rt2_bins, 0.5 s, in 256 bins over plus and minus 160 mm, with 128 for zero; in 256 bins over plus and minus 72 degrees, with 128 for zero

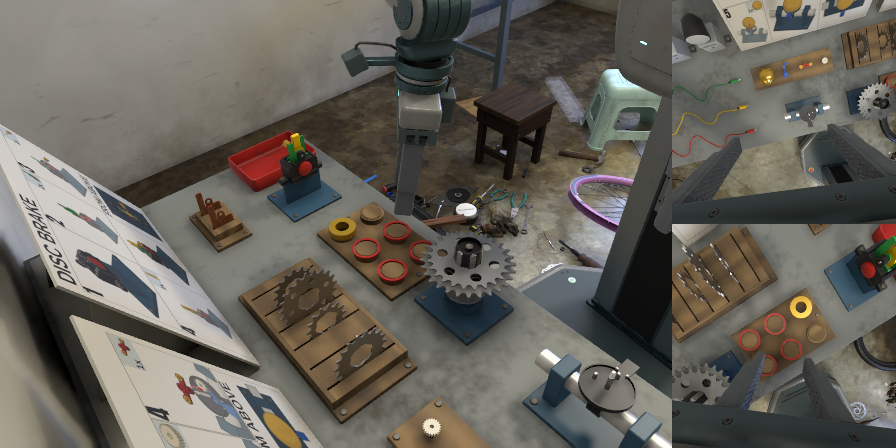R 568 -86 946, 12 -5 -99, -56 -83 -2, 57. L 589 343 1164, 0 0 -100, 0 -100 0, 128. Base. Camera 926 420 1430, -33 -68 -66, -86 50 -8

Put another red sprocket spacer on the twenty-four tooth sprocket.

0 128 123 102 130 134 125 142 128 128 128 128 128 128 0 128 128 128
